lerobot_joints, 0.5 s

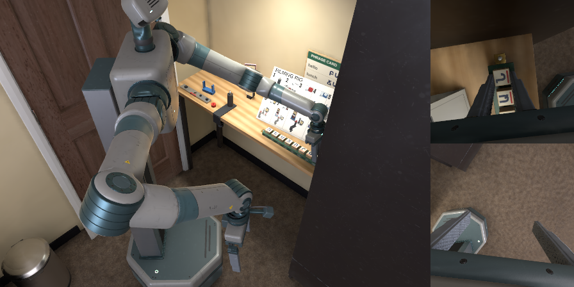R joints 2 109 -30 133 81 -54 56, 356 -507 285, 8 -2 -100, -26 -96 0, 128. L joints 55 9 -63 45 54 -70 -14, 757 95 34, 12 -12 -98, -71 -70 0, 31. Torso joints 889. Base. Camera 316 -1027 1249, -3 71 -70, 100 0 -4
{"right_j1.pos": 1.9, "right_j2.pos": 109.5, "right_j3.pos": -30.2, "right_j4.pos": 132.8, "right_j5.pos": 81.5, "right_j6.pos": -53.6, "right_j7.pos": 56.3, "right_grip.pos": 100, "left_j1.pos": 55.2, "left_j2.pos": 9.0, "left_j3.pos": -62.6, "left_j4.pos": 45.4, "left_j5.pos": 53.9, "left_j6.pos": -69.6, "left_j7.pos": -14.4, "left_grip.pos": 24, "t1.pos": 889.1, "forward.pos": 0.0, "left.pos": 0.0, "turn_left.pos": 0.0}

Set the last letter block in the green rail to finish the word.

{"right_j1.pos": 1.9, "right_j2.pos": 109.5, "right_j3.pos": -30.2, "right_j4.pos": 132.9, "right_j5.pos": 81.4, "right_j6.pos": -53.6, "right_j7.pos": 56.4, "right_grip.pos": 100, "left_j1.pos": 55.5, "left_j2.pos": 9.9, "left_j3.pos": -62.6, "left_j4.pos": 47.9, "left_j5.pos": 54.0, "left_j6.pos": -71.1, "left_j7.pos": -13.2, "left_grip.pos": 36, "t1.pos": 889.1, "forward.pos": 0.0, "left.pos": 0.0, "turn_left.pos": 0.0}
